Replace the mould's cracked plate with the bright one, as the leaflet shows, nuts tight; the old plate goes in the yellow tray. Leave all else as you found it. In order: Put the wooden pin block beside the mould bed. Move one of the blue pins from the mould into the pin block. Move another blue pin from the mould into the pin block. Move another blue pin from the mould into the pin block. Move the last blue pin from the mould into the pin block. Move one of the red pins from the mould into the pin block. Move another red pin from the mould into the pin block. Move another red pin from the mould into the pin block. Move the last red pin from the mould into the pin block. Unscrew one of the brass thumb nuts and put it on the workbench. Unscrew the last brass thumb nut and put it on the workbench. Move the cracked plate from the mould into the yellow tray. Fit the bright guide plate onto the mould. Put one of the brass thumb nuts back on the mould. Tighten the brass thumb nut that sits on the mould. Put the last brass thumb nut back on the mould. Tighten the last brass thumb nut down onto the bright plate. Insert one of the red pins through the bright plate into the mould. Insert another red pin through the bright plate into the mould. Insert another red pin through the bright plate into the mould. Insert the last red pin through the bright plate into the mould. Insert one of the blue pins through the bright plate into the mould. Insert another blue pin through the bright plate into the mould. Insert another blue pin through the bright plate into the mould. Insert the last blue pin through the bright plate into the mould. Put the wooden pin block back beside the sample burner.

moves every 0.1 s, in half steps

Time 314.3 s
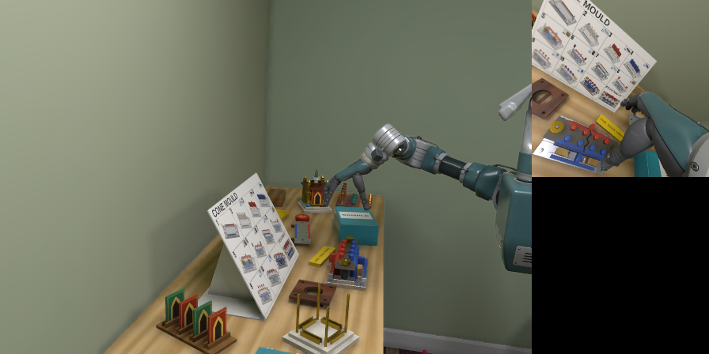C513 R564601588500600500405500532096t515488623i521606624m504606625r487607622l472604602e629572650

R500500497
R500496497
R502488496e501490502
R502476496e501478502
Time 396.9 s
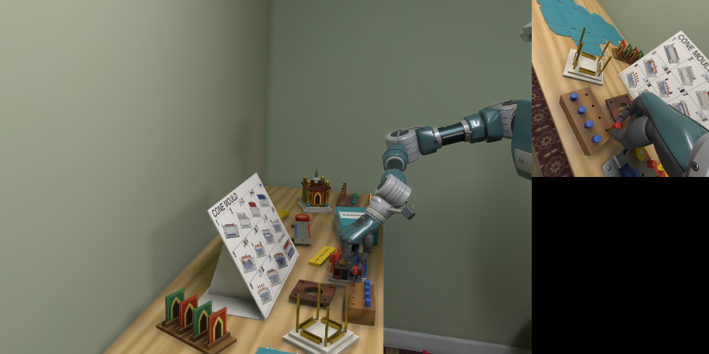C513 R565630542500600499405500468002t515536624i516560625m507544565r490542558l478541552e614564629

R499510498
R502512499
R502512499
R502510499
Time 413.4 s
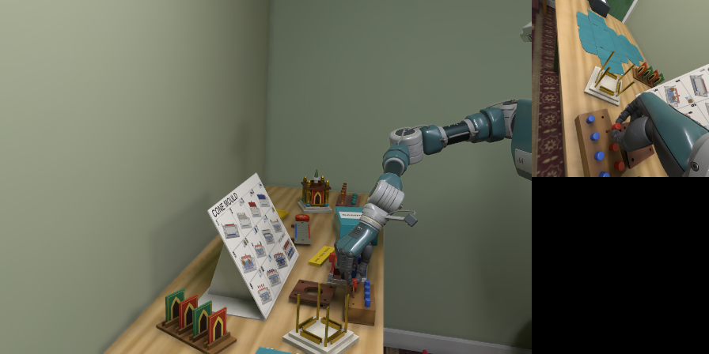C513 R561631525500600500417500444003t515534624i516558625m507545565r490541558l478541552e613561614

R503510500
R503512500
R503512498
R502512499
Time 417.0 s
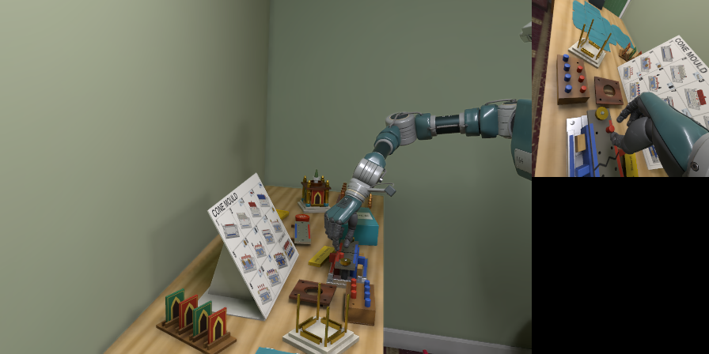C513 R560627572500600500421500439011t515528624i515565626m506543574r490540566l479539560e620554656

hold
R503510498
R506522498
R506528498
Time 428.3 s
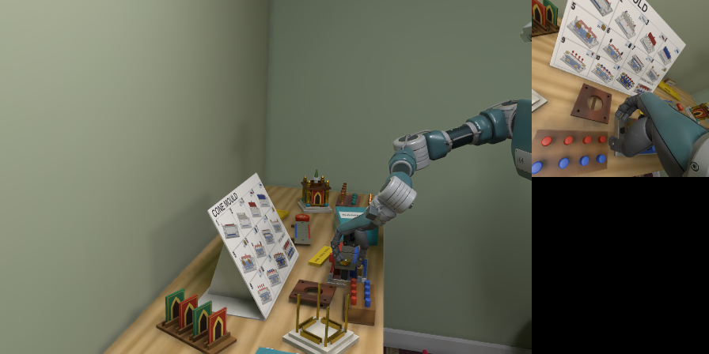C513 R561626546500600500421500562037t515521624i524573625m506573625r490540566l479539559e615565607

R505502529500540500500
R505500529502538499500t500499500e500492487
R503502530502538499500e499488486
R502500532500540500500
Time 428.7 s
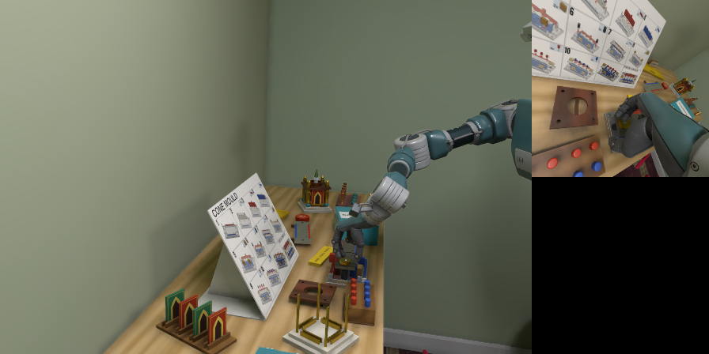C513 R562627552500600500441500581038t515520624i524573625m506573625r490540566l478539560e615564605

R503502530500540500500
R505500529500538500500
R505502529500538500500
R503502528500538500500e499492488
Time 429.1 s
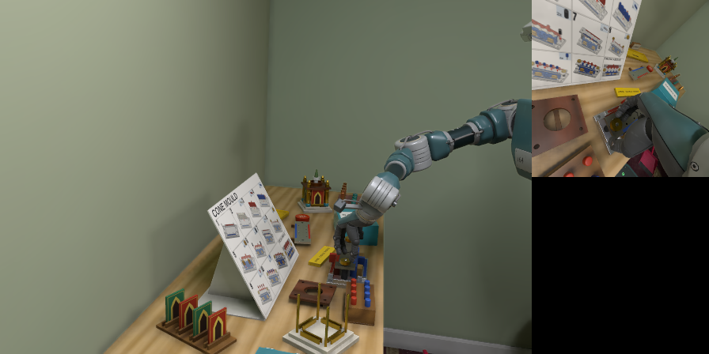C513 R562628558500600499466501594038t515520624i524573625m506573625r490540566l478539560e615565604

R502500526500534500500e497488490
R502498519501526502500
R503498513500518500500
hold
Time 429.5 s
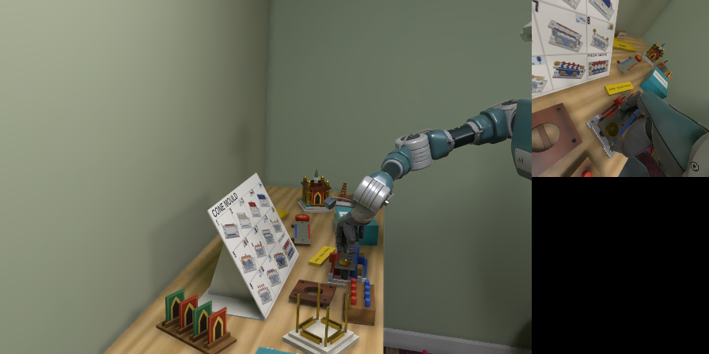C513 R562628562500600499483501599038t515520624i524573625m506573625r490540566l478539560e615564603

hold
R503500500
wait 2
R505500496
R505504494
R506510495
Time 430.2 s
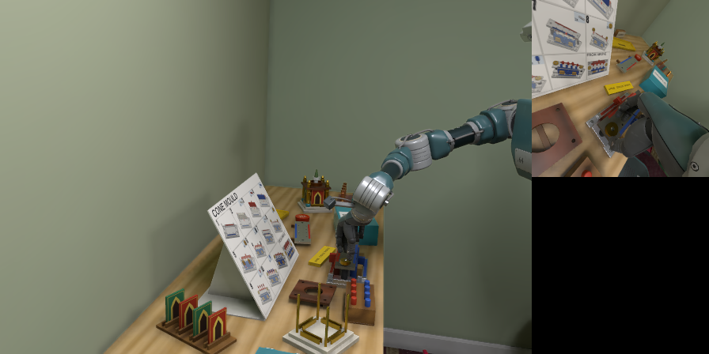C513 R562628562500600499483501599038t515520624i524573625m506573625r490540566l478539560e615564602

R503514498
R503520500
R503524500t500503500i500498500m500497500
R503520500t500505500i500495500m500495500
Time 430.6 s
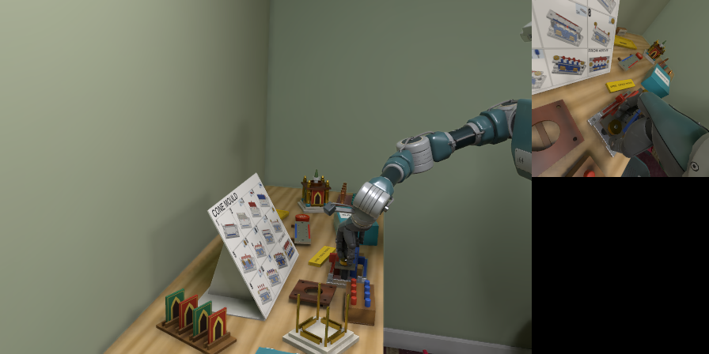C513 R563632561500600499483501599037t515521624i524573625m506572625r490540566l478539560e616566601

R502510499t500505500m500495500
Rt500504500i500495500m500495500
Rt500504500i500495500m500495500
Rt500504500i500501500m501500500
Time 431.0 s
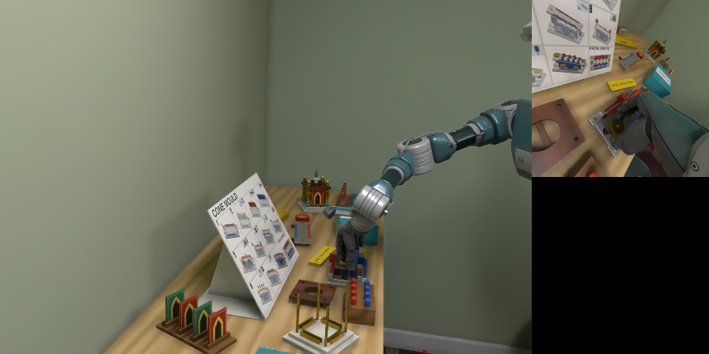C513 R563634562500600500483501599026t515526624i524567626m506567626r490540566l478539560e616567601

Rt500504500i500501500
Rt500506498i499495499m500495498l501500499
R502500499501498502500t501518495i498487497m499488496r500500497l501500498
R503500500501494502500t503528489i498481495m499482493l501500497
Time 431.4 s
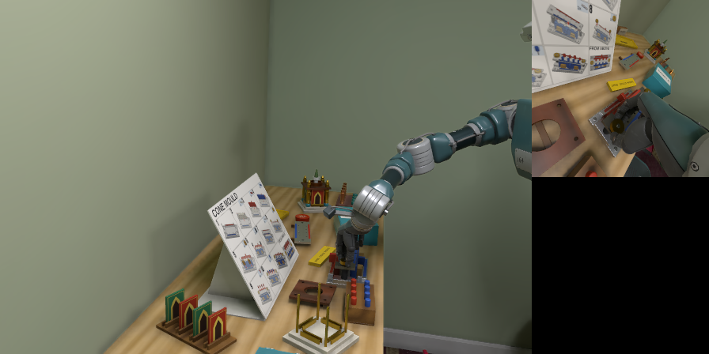C513 R562634561500600500483500598022t515529624i524567625m506566625r490540565l479539559e616567601

R504498499500492500500t503531487i498482494m499483492r500500497
R503498498500490500500t503531487i497482494m500483493r500500497l501500497
R502498499500480500500r500500497
R502498499500466500500t502524491i498486495m500487495r500500497l500500498
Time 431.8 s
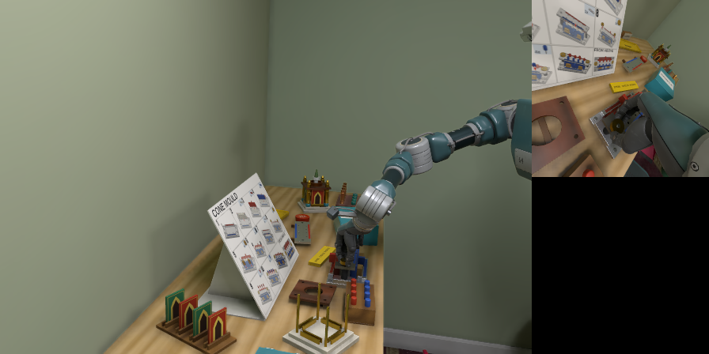C513 R563634562500600500471500596020t516530624i524566625m506564625r491540561l480539555e615566605

R502498499500438500500r500500497l500500498
R502500499500412500500i498485495l500500498
R502500499499398498500t502526490m501486494r500501497l500501498e489482594
R503500498500398497500t502528489i497485495m501485494
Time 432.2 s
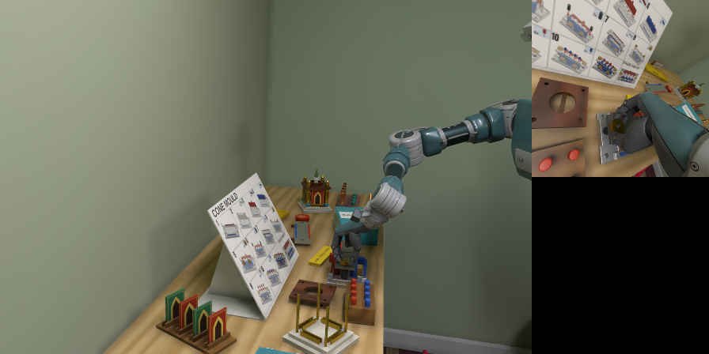C513 R563634562500600500427500568020t516530624i525565625m505564625r491540558l479539553e613563619

R503500498500398500500l500501499
R503500498500398500500i496484495r499501499l500501499
R505500496499398498500t503529488m499484493
R505500496499398498500
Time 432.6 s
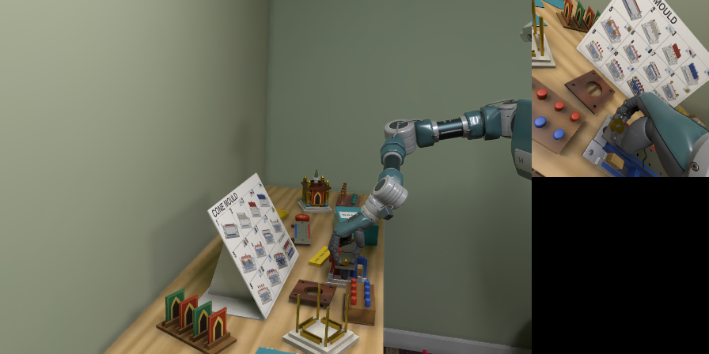C513 R562634562500600501400500502020t515530624i524565625m506565625r490541557l479541552e613557636

R505500496499398498500t503531487i497482494m500483492r500502499l500501499
R505500496499404498500t503525490i498485495m501486494r500501499
R504500495497436500500t501510497i499494498m500495498r499500500l501500500
R504500495498470501500t500499500i499501500m499500500r500499501l500499501
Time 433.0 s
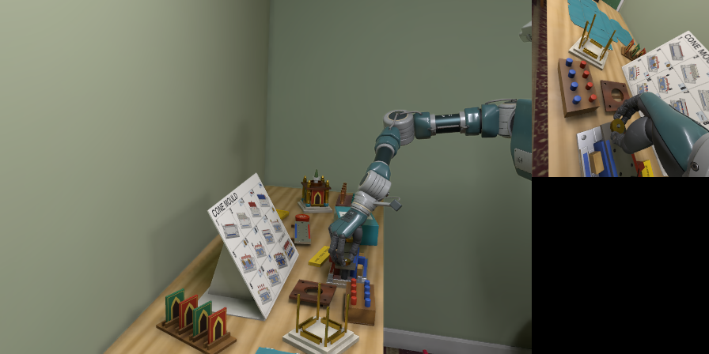C513 R562634562500600500418500442020t515530624i524565625m505565625r490542556l478542551e615551645

Rt500499500i499502500m500501500
Rt500499500i500502500m500502500
R505500496499500498500t501499500i500502500m500502500
R503500498t501495500i500505500m500504500r500500501l501500501
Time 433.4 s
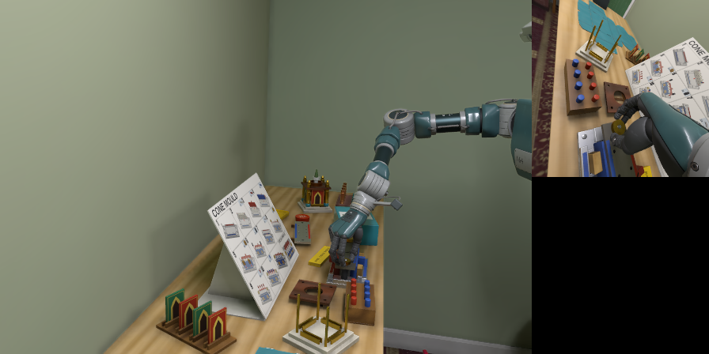C513 R563633561500600500421500439026t515527624i524568625m505568626r490541557l478541552e615551645

Rt501493500m501506499r500499502l501499504
Rt500495500r500499506l500499503
Rm501502500
Rm501499500r500500503l501498503
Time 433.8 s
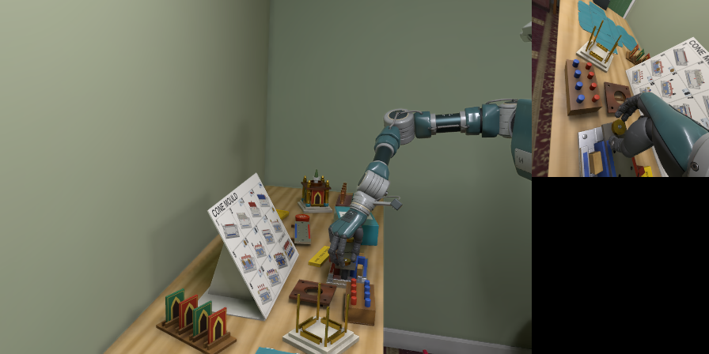C513 R563634561500600500421500439037t515521624i524572625m506574625r490540562l478540555e615551645

Rr500500502
Rr500500502
Rr500500502l500500501
Rr500500502l500501501
hold
R499498498l500501501
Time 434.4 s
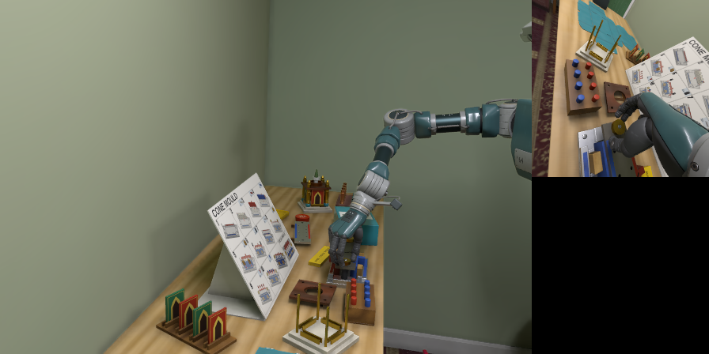C513 R563634562500600500421500439036t515521624i524572625m506572625r490540566l479539558e615551645

R478498501l500500501
R458498504l500500501
R451500495
R455498481
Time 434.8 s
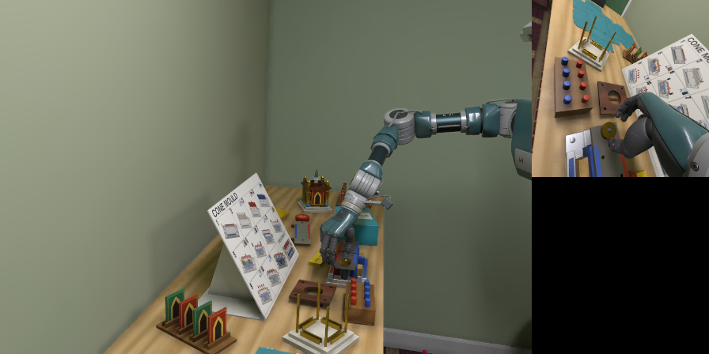C513 R555634562500600500421500439039t514518624i524572625m506572625r490540566l479539559e614550642

R476498463t500504500
R499498453t501504500
R526498458
R544500472t504501500
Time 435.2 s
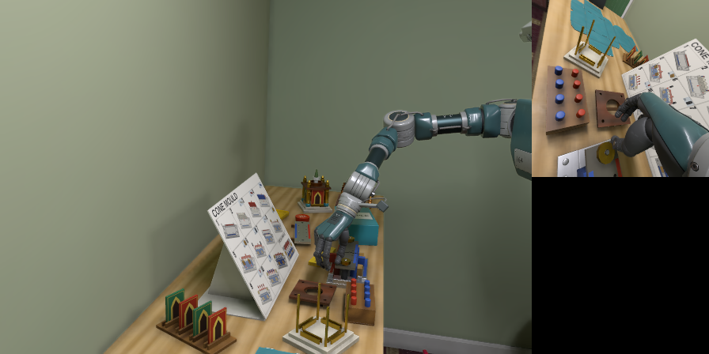C513 R553633555500600500421500439032t512525624i524572625m506572625r490540566l479539559e612551635

R549500495t505498501
R543502520t504495501
R526502538t502493501
R506502544t499493501
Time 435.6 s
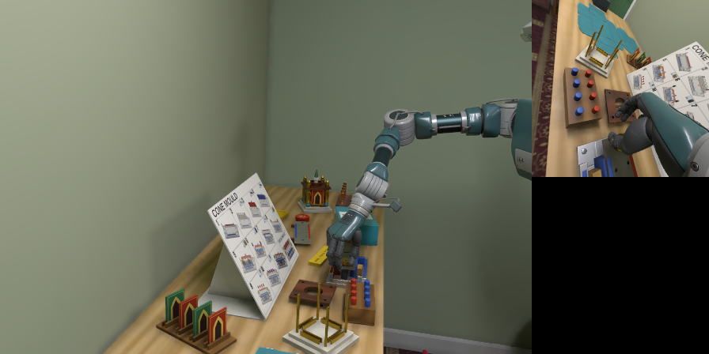C513 R561633556500600499421500439032t520526624i524572625m506572625r490540566l479539559e613551640

R484502538t496493501
R468502527t493495500
R459500506t492500499
R462498484t493505499
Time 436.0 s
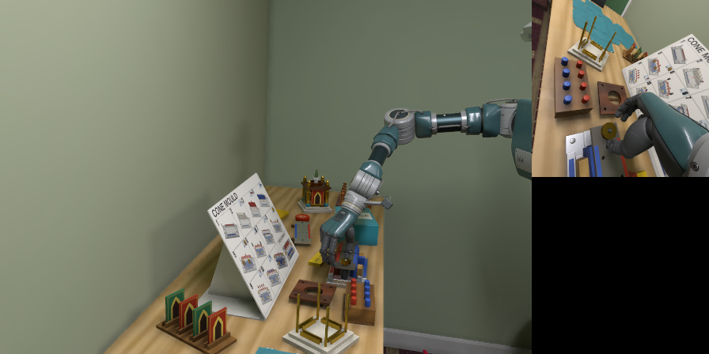C513 R555634562500600500421500439042t515516625i524572625m506572625r490540566l479539559e614550642

R480498465t497505499
R500498454t499505500
R522498460t502504500
R539498472t506504500
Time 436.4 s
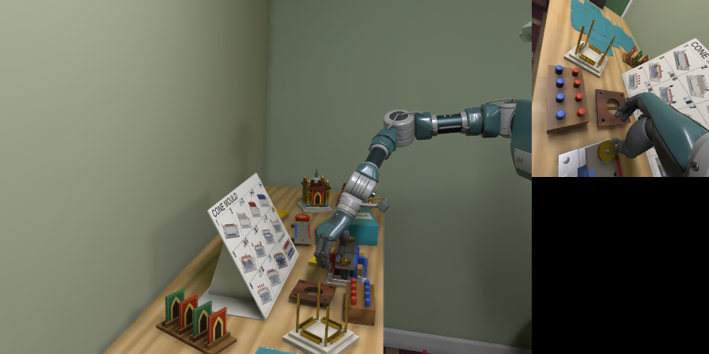C513 R553633555500600500421500439034t507523623i524572625m506572625r490540566l479539559e612551635

R548500494t508500501
R545502516t509494502
R528504537t506490502
R507504545t502488502
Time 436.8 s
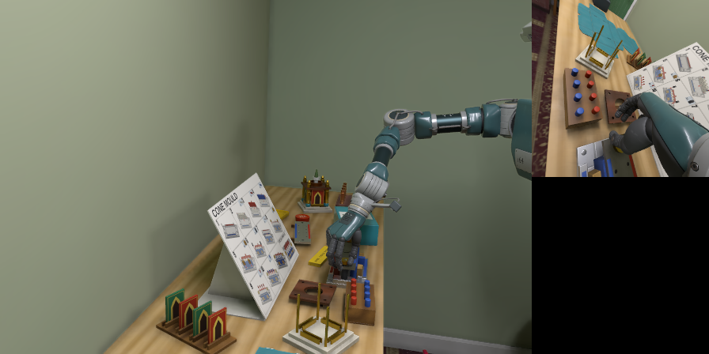C513 R561633556500600500421500438030t520528624i524572625m506572625r490540566l479539559e613550640

R483504541t497489501
R468502527t494493501
R460500508t492499500
R463498485t492504500
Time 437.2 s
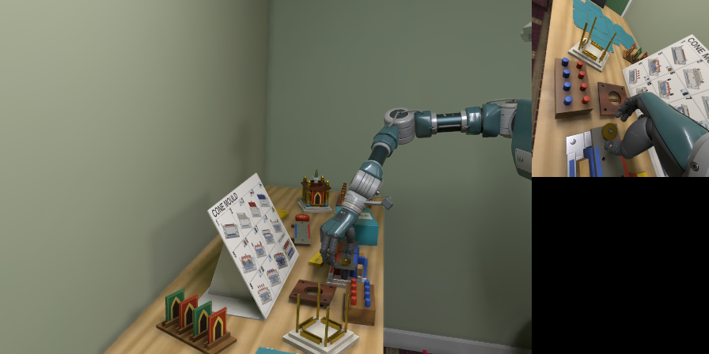C513 R556634562501600500421500439046t518512625i524572625m506572625r490540566l479539559e614550642

R477498467t495508499
R499498456t499508499
R522498460t503508499e496498478
R541498471t507506500
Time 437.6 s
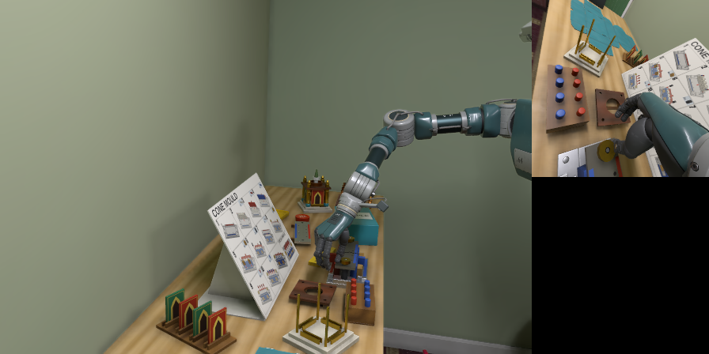C513 R553633555500600500421500439034t507523623i524572625m506572625r490540566l479539559e612550635

R550498492t509501501
R545502516t509495502
R526504538t506492502
R507504545t502490502
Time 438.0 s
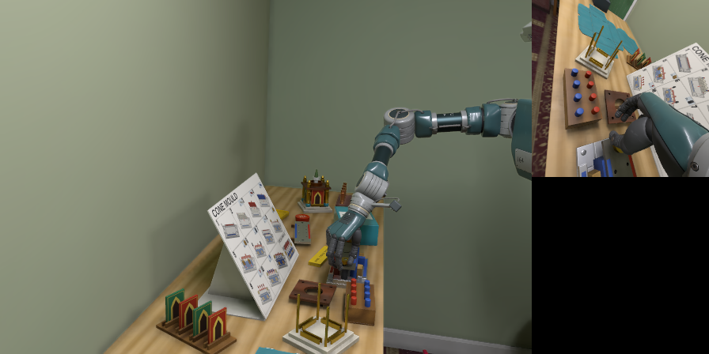C513 R561633556500600499421500438029t520528623i524572625m506572625r490540566l479539559e613549640

R486504541t498490501
R467502530t493492501
R459500509t491498500
R461498485t491504500
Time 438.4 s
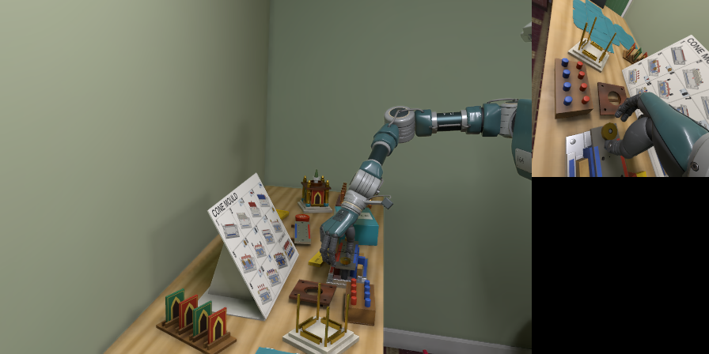C513 R556633562500600500421500439045t518512625i524572625m506572625r490540566l479539559e613548641

R478498464t494508499
R499498456t498508499
R524498462t503507499
R541500474t506504500
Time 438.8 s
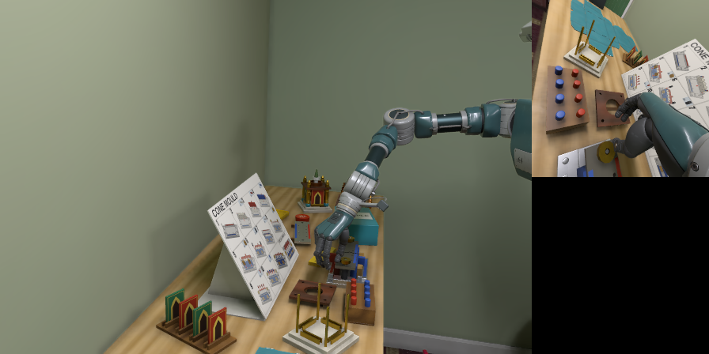C513 R553633555500600500421500439033t507524623i524572625m506572625r490540566l479539559e612549635

R549500495t508499501
R546502518t508494502
R528504537t505491502
R505504546t501490502
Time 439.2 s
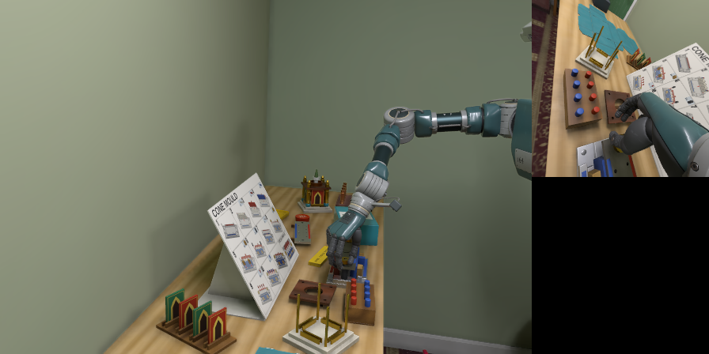C513 R561632556500600499421500438030t519528624i524572625m506572625r490540566l479539559e613549640

R483504541t498490501
R467502530t494493501
R459500509t492499500
R462498486t492505499
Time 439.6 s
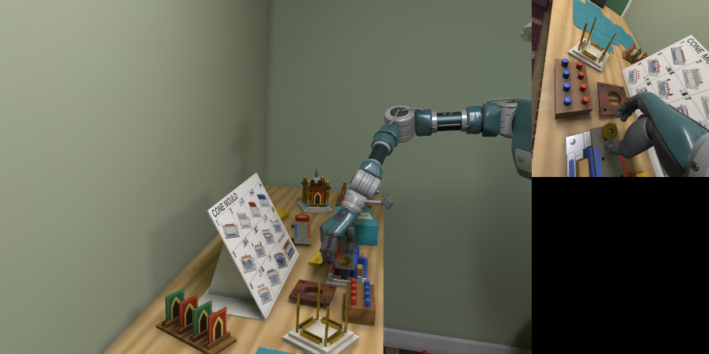C513 R556633562500600500421500439045t517512625i524572625m506572625r490540566l479539559e613548641

R478498464t495508499
R499498456t499507499
R524498462t502506500
R541498474t506504500e499492496
